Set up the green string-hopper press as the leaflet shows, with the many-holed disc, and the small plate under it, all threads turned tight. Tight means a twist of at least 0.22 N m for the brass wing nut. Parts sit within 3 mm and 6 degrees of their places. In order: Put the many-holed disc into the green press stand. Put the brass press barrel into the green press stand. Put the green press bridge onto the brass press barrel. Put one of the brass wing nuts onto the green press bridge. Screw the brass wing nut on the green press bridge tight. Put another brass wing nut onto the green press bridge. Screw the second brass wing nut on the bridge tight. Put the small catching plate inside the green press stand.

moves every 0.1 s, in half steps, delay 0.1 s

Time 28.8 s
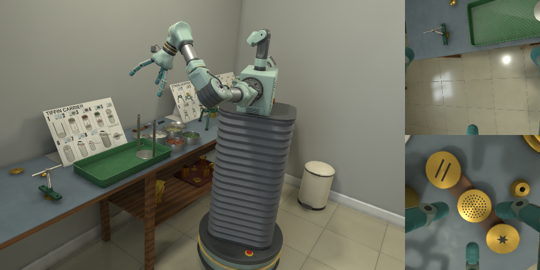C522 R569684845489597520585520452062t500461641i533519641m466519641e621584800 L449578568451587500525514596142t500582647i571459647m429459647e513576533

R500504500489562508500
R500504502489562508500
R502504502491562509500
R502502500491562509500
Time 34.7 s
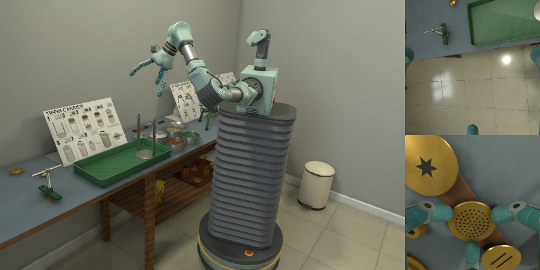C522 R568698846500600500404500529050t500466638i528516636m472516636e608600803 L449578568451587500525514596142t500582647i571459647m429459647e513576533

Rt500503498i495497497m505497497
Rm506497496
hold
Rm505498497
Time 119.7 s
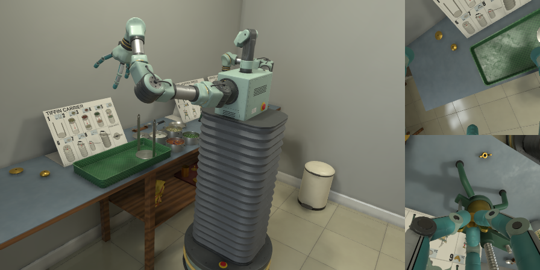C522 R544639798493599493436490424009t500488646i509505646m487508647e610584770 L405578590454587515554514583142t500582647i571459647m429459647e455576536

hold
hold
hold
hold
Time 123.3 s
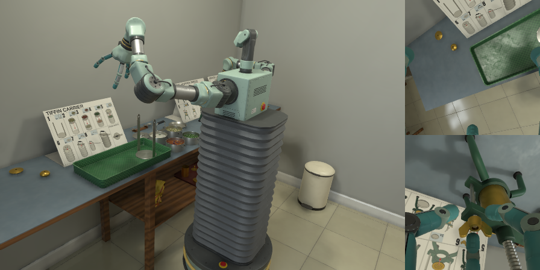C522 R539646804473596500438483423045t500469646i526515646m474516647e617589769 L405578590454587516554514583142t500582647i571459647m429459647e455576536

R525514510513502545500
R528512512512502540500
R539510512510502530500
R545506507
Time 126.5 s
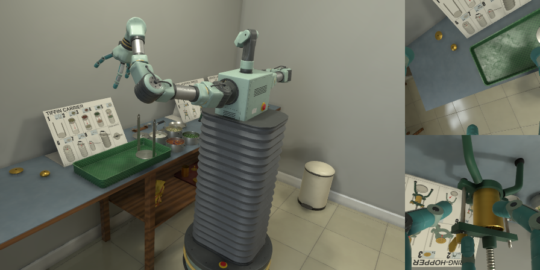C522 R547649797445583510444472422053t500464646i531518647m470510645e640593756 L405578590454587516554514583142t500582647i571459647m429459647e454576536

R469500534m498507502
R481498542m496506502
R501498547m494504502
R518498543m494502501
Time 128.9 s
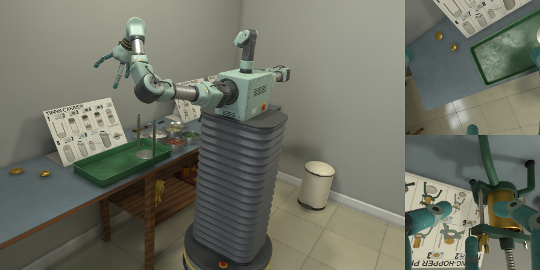C522 R550650805445583510444472422054t500464646i531518647m471516646e638593757 L405578590454587516554514583142t500582647i571459647m429459647e454576536

R507496465
R501496456m500504500
R491496456
R476498460
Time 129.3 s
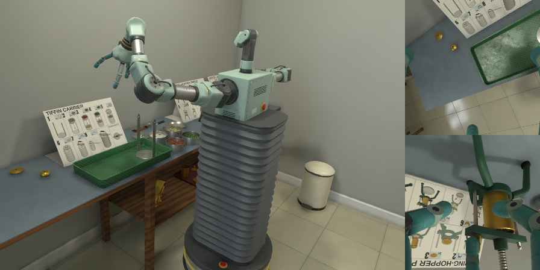C522 R550650801445583510444472422055t500464646i531518647m470517646e641593755 L405578590454587515554514583142t500582647i571459647m429459647e454576536

R464498472m500504501
R453498487
R454498507
R460498524m497502501
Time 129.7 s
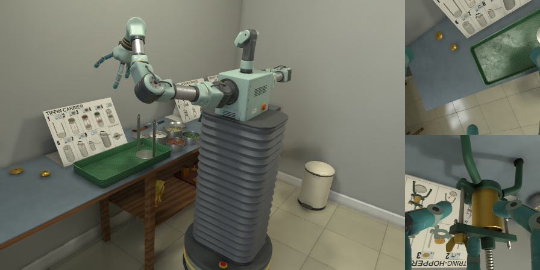C522 R546650797445583509444472422055t500464646i531518647m472519646e639593757 L405578590454587516554514583142t500582647i571459647m429459647e454576536

R474498537m496501501
R489498545
R507498546
R524498540m496499500
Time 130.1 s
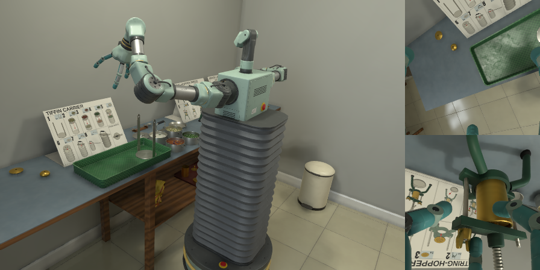C522 R541650801445583509445472422056t500464646i531518647m472522647e634593760 L405578590454587516554514583142t500582647i571459647m429459647e454576536

R536498530m496498500
R546498515
R549496499m498496500
R547498481m499494499
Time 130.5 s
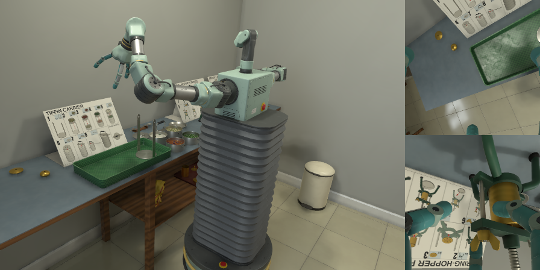C522 R544650806445583509445472421059t500464646i531518647m468524647e634593760 L405578590454587516554514583142t500582647i571459647m429459647e454576536

R539498468m501492499
R525498455m504492498
R508498451m506494498
R489498452m507496498
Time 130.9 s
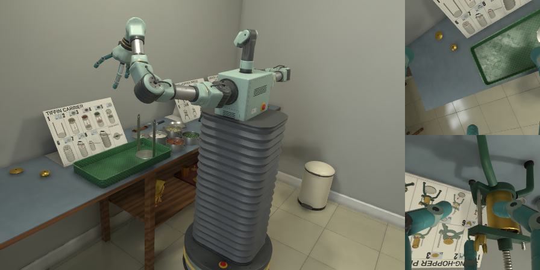C522 R550650803445583510444472422060t500464646i531518647m462517647e640593756 L405578590454587516554514583142t500582647i571459647m429459647e454576536

R474498460m506498499
R460498472m507502500
R453498489m506505501
R453498505m504507501
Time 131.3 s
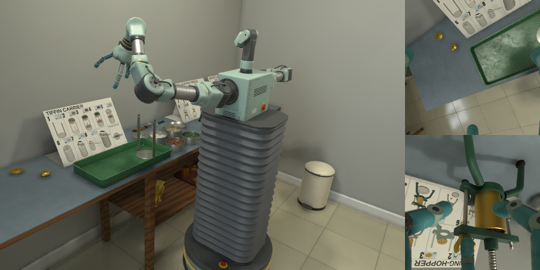C522 R548650797445583510444472422055t500464646i531518647m468510645e641592756 L405578590454587516554514583142t500582647i571459647m429459647e454576536

R458498522m500506501
R470498536m497506501
R487498545m495505502
R507498546m494503502
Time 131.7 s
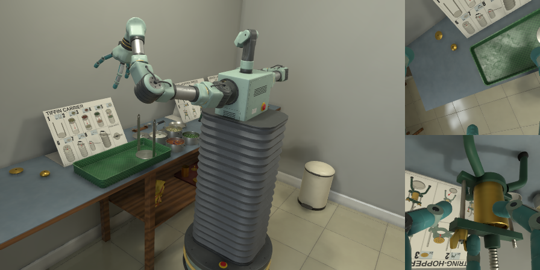C522 R541650800445583509445472422053t500464646i531518647m475518645e634593760 L405578590454587516554514583142t500582647i571459647m429459647e454576536

R524498540m493502501
R538498528m494501501
R544498515m496499500
R544498501m498497500
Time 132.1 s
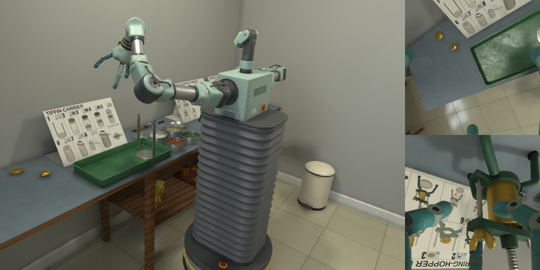C522 R543650806445583509445472421058t500464646i531518647m469524647e633593761 L405578590454587516554514583142t500582647i571459647m429459647e454576536

R536498491m500495499
R526496488m502493499
R518496489m503492499
Rm505493499
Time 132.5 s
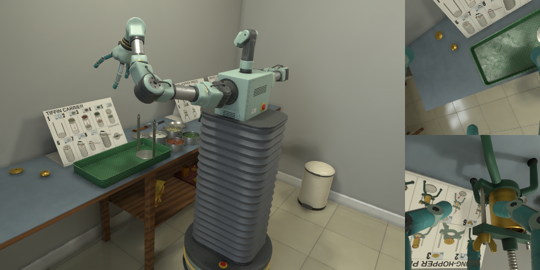C522 R548650806445583510445472422061t500464646i531518647m463522648e637592758 L405578590454587516554514583142t500582647i571459647m429459647e454576536

R507498493m507494498
Rm508496498
Rm509497498
hold
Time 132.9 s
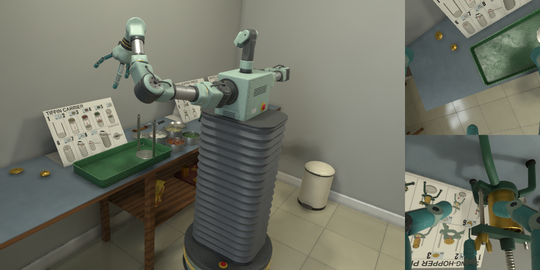C522 R549650805445583510444472422058t500464646i531518647m465516647e638592758 L405578590454587516554514583142t500582647i571459647m429459647e454576536

Rm508499499
Rm508500499
hold
Rm506501499
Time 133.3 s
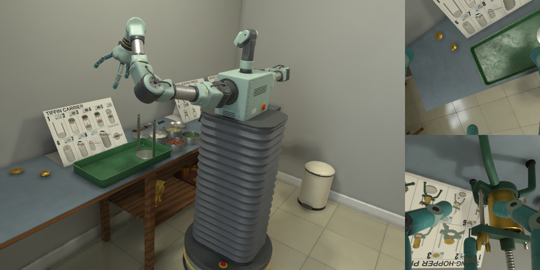C522 R549650805445583510444472422055t500464646i531518647m469515646e638592757 L405578590454587516554514583142t500582647i571459647m429459647e454576536

Rm505502499
Rm505503499
Rm504503500
Rm503503500
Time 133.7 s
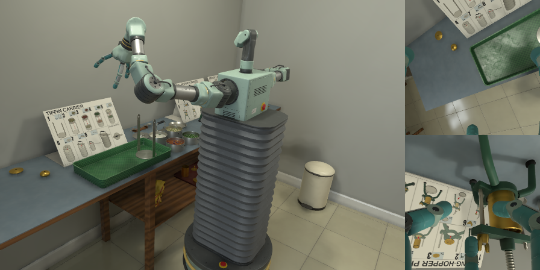C522 R550650805445583510444472422054t500464646i531518647m471515646e638592757 L405578590454587516554514583142t500582647i571459647m429459647e454576536

Rt500502500i498499500m505501500
R501480496t500510500i491494500m505499500
R501460496t500511500
R511456469t500504500i496497500m505498500
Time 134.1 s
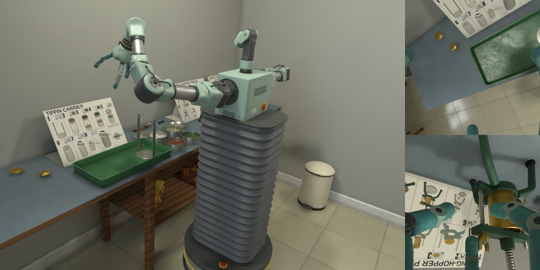C522 R550649805445583510444472422046t500470646i526515647m472515647e638592757 L405578590454587515554514583142t500582647i571459647m429459647e454576536

R526468435500498498500t500503500i497499500m505499500
R539506405503496490500t500501500i498499499m501501500
R545542392509494481500t500505499i493497498m505498498
R540578397512492474500t500501500i499500500m501499500
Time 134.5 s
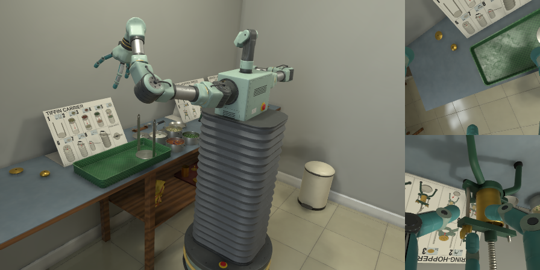C522 R553646796447584510444474421036t500474646i522513646m477514646e643591754 L405578590454587516554514583142t500582647i571459647m429459647e454576536

R534604408515490468500t500502499i498499499m503498499
R528620425515490466500t500499501i502501501m499501501
R521628441515490466500m500500501
R515614456513490470500i502501501
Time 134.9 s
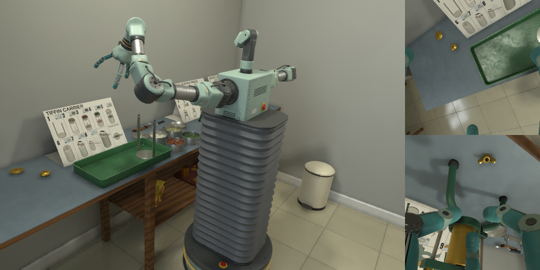C522 R559662783461591515445490417032t500476646i520512646m478512646e646590751 L405578590454587516554514583142t500582647i571459647m429459647e454576536

R511592467510492477500
R507560479506496485500
R506532489503498492500
hold
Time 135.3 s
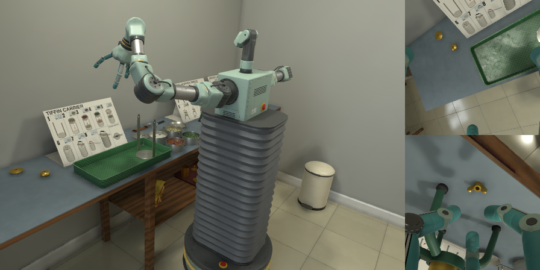C522 R561677778472594518448501415034t500475647i521513646m478512647e641592755 L405578590454587516554514583142t500582647i571459647m429459647e454576536

hold
hold
R493504505495500495500
R486512510488500488500
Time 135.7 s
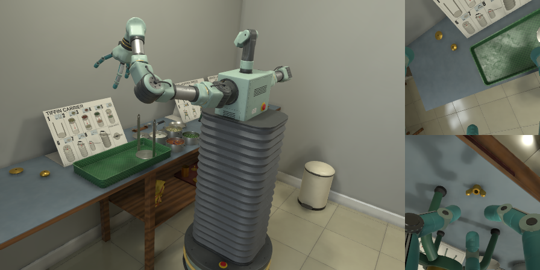C522 R561678778473594518448501415034t500475647i521513646m478512647e640592756 L405578590454587516554514583142t500582647i571459647m429459647e454576536

R479532515477498478500
R478552515470498471500
R482568513464498468500
R485572508466498471500
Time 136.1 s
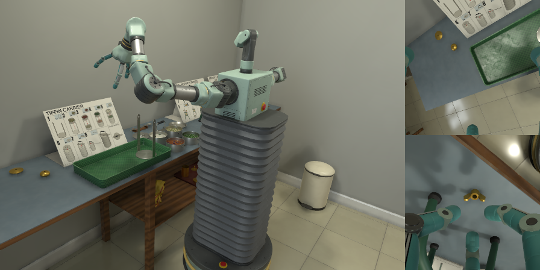C522 R558683780483598507449497414034t500475647i521513646m478512647e633595761 L405578590454587516554514583142t500582647i571459647m429459647e454576536

R491566505475498478500e420532534
R496558501486498488500e442520523
R500548500e459518514
R502542498
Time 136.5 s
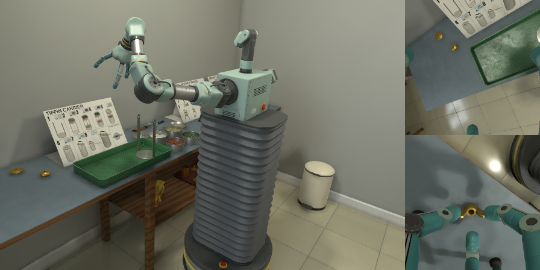C522 R557694780495600493449491415034t500475647i521513646m478512647e620601767 L405578590454587516554514583142t500582647i571459647m429459647e454576536

R502528498
hold
R500504500500500500500
hold
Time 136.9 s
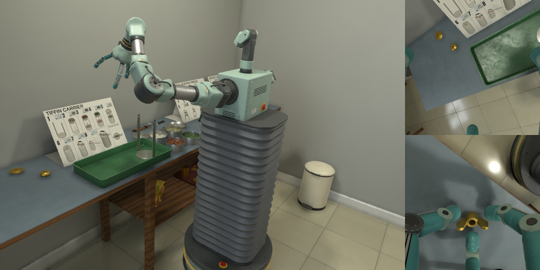C522 R557699780495600493449491415034t500475647i521513646m478512647e617602768 L405578590454587516554514583142t500582647i571459647m429459647e454576536

hold
hold
R502500498t500505500i496497500m505497500
R500502498
Rt500505500i496497500m505497500
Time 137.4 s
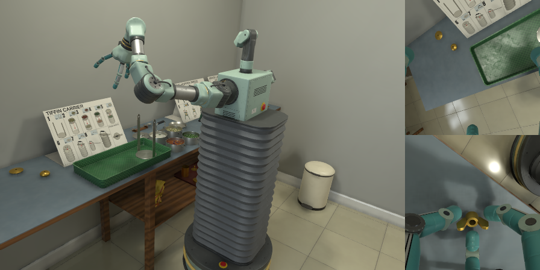C522 R557699780495600493449491415027t500479647i519511647m482511647e617603768 L405578590454587516554514583142t500582647i571459647m429459647e454576536

Rt500505500i496498500m505497500
R502498498t500505500i496498500m505497500
Rt500505500i496498500m505497500
Rt500505500i496498500m505497500
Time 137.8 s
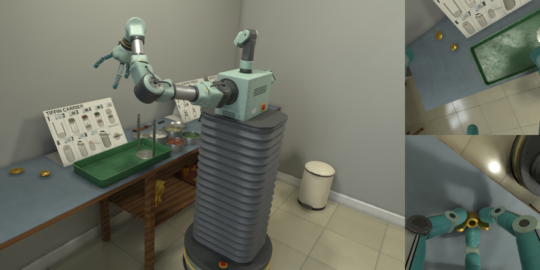C522 R557699780495600493449491415016t500484647i515508647m486508647e617603768 L405578590454587516554514583142t500582647i571459647m429459647e454576536

Rt500501500i495497500m501500499
Ri495497500
Ri494497499
Ri494497499
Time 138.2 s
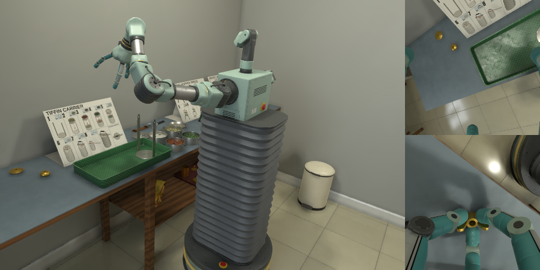C522 R557699780495600493449491415014t500485647i512506648m486508647e617603768 L405578590454587516554514583142t500582647i571459647m429459647e454576536

Rt500505498i495498497m505497498
Rt500509496i491495494m511494495
Rt500512494i487493491m516491491
R500494498t500510495i489494493m513492493
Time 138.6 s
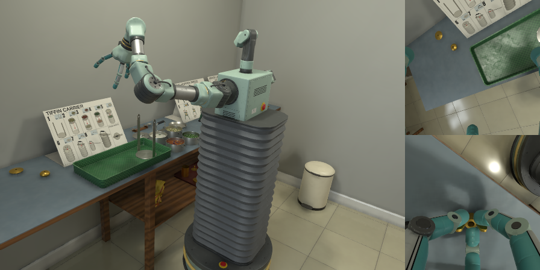C522 R557699780495600493449491415010t500487647i509505646m487508647e617603768 L405578590454587516554514583142t500582647i571459647m429459647e454576536

R500478498t500507496i492496495m511493494
R502456498502498502500t500507497
R504426499503482505500
R505404495507462507500
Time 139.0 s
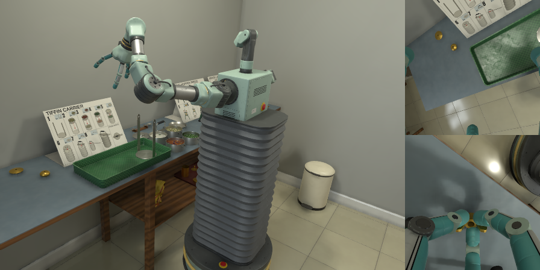C522 R557696780495600493449491414010t500487646i509505646m487508647e618602768 L405578590454587516554514583142t500582647i571459647m429459647e454576536

R509392491509438509500
R510388487513420510500
R512390488515408510500
R512390486519404511500t500509496i490496495m512492493
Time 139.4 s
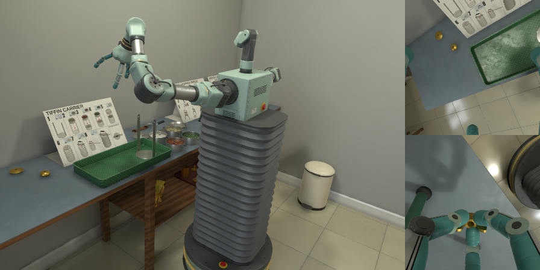C522 R558680779492600496479494402010t500487647i509504646m487508647e625597765 L405578590454587516554514583142t500582647i571459647m429459647e454576536

R514390486519402511500t500510495i489495494m513491492
R517390484521402509500t500511494i488494493m515491491
R517390484521400507500
R517390484523402508500
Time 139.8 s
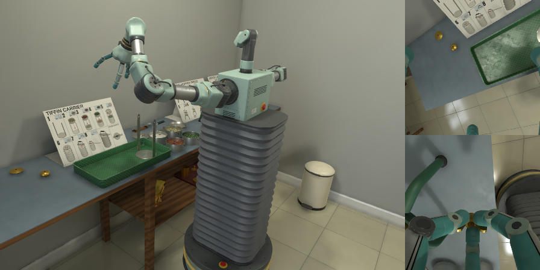C522 R560663777487599501530505405009t500487646i509505646m487508646e634593760 L405578590454587516554514583142t500582647i571459647m429459647e454576536

R517390482523402506500t500510495
R517392482524402504500e532494479
R519392481526402502500e529498482
R519392481528402502500e525502482
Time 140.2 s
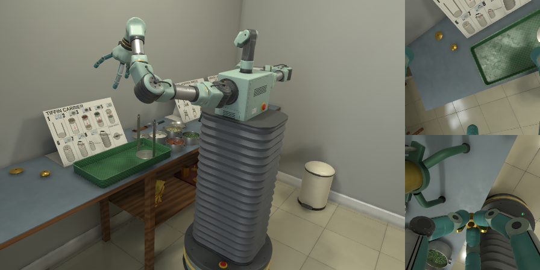C522 R562647775482598506573517434009t500487646i509505646m487508646e640591756 L405578590454587516554514583142t500582647i571459647m429459647e454576536

R521392479528402500500
R522392477528402500500
R524394477531404499500
R524394475531404497500
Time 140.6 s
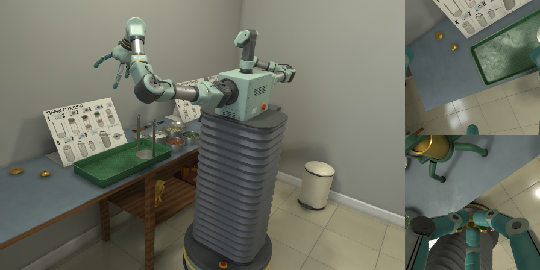C522 R565630772478597510596524483009t500487646i509505646m487508646e644591753 L405578590454587516554514583142t500582647i571459647m429459647e454576536

R526396474533406495500
R529400470533408495500i488495494m514489491
R529420470529422496500
R527440472523438495500
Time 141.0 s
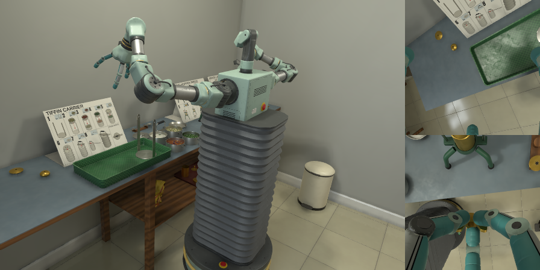C522 R569613767473595516590519540009t500487646i509505646m487508647e647589750 L405578590454587516554514583142t500582647i571459647m429459647e454576536

R519466481515462496500
R512482490t500508496i490496495m513491492
Rt500507497i493497496m511492494
R502496498500498500500
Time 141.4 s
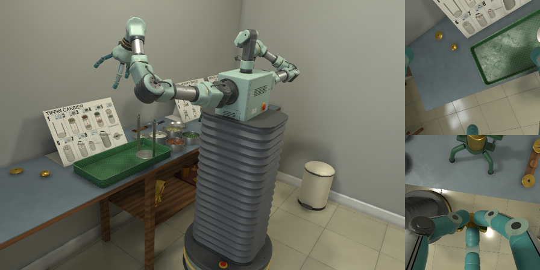C522 R571609765471594517582515555010t500487646i509505646m487508647e648588749 L405578590454587516554514583142t500582647i571459647m429459647e454576536

hold
R502498498
B500500501
B499496510
B496489526
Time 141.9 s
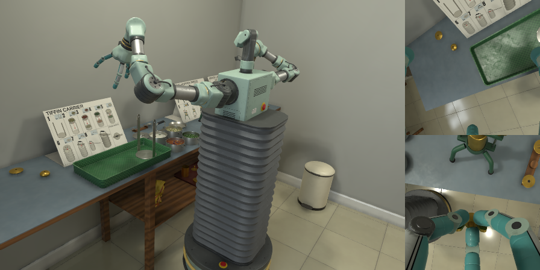C522 R571609765471594517582515555010t500487646i509505646m487508647e648588750 L405578590454587515554514583142t500582647i571459647m429459647e455576536

B494481545
B492475559
B492471566
B492471567
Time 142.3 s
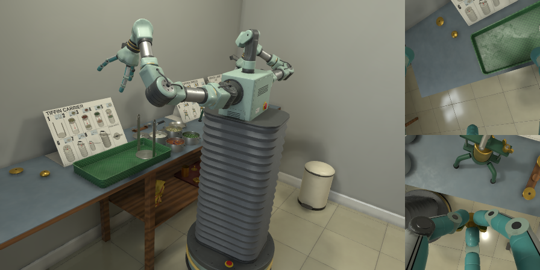C522 R562608769470594514576515564010t500487646i509505646m487508647e641588761 L416579577452587511545514588142t500582647i571459647m429459647e470576529

B493474561
B494480550
B496487532
B498495514
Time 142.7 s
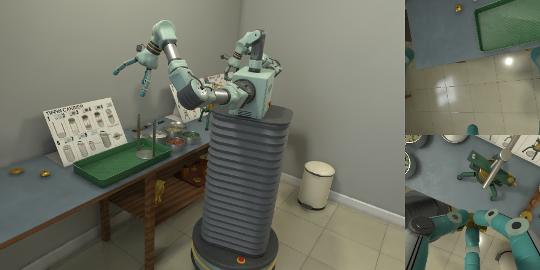C522 R548609775468594508564516576010t500487646i509505646m487508647e625588780 L436578561451587502529514595142t500582647i571459647m429459647e497576522

hold
Ri493497497m512492493
hold
hold
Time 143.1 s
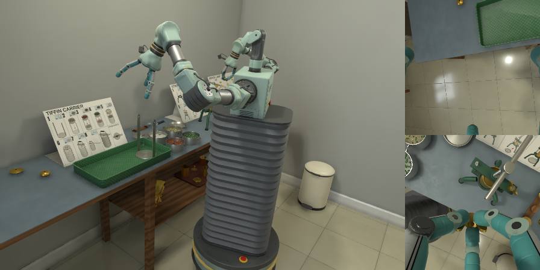C522 R544609774468594507562515577010t500487646i509505646m487508647e623588783 L438579558451587501527514595142t500582647i571459647m429459647e501576521

hold
hold
hold
hold
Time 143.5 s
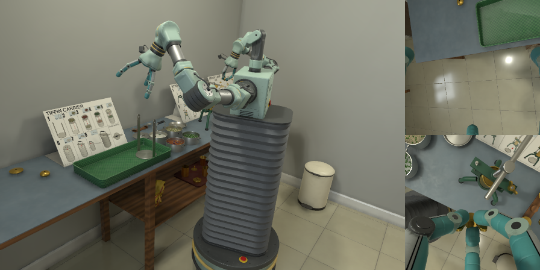C522 R545609775468594507562515577010t500487646i509505647m487508647e623588782 L439578558451587501527514595142t500582647i571459647m429459647e501576521

R486486502501500496500
R466476509500500490500
R432476522501500480500
R403488528500500472500
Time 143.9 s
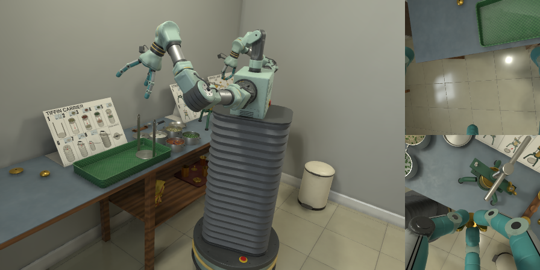C522 R543607775469595507562514577010t500487646i509505647m487508647e620588784 L439578558451587501527514595142t500582647i571459647m429459647e501576521

R386520529499500467500e320504541 Le498500502
R387552525497502465500t500509496i491497496m513492492e341502524
R406584522500502464500t500510495i490496495m515491491e379500512
R429606517502502464500t500511494i488495493m516490490e406504506
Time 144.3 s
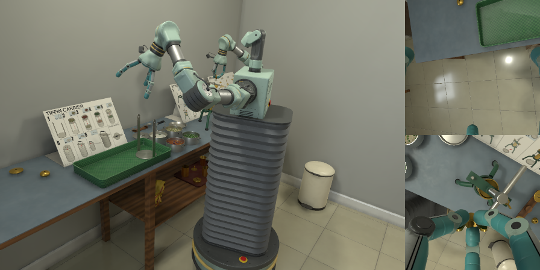C522 R528609780485599506564505577010t500487646i509505647m487508646e595588791 L438578558451587501527514595142t500582647i571459647m429459647e501576521

R453620513503500470500e433516502
R470624510501500478500t500510495e455526501
R483610505500500486500i489495494
R491586503
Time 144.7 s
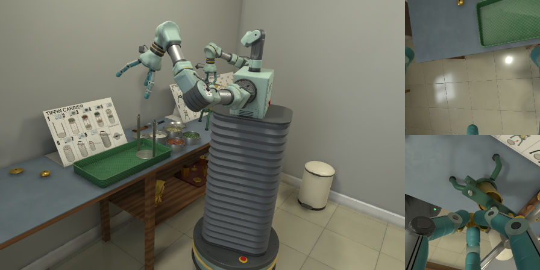C522 R518626782503600507564493577009t500487646i509505646m487508646e582589792 L439578558451587501527514595142t500582647i571459647m429459647e501576521

R498552500
Rt500509496i491497495m513490492
Rt500507497i493498497m511491494
hold
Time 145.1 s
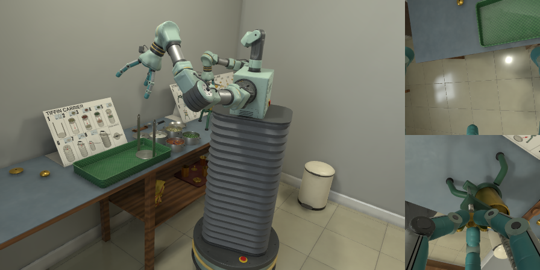C522 R517638783506600506564491577009t500487646i509505646m487508646e582593792 L438578558451587501527514595142t500582647i571459647m429459647e501576521

Rm512492493
hold
R502498500
R502502502498500502500
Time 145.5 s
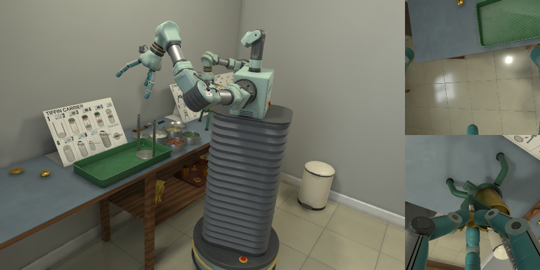C522 R517638783506600507564491577010t500487646i509505647m487508646e582593792 L439578558451587501527514595142t500582647i571459647m429459647e501576521

R501506504496500501500
R503512505
R503516505496500499500
hold
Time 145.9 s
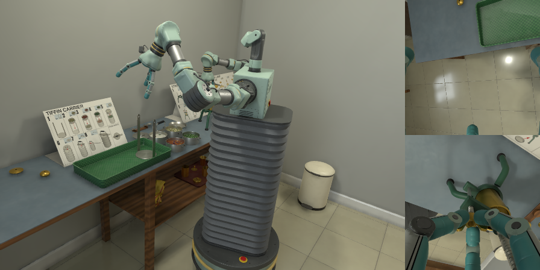C522 R517639783505600505564493577010t500487646i509505647m487508646e582594792 L439578558451587501527514595142t500582647i571459647m429459647e501576521

hold
hold
hold
hold
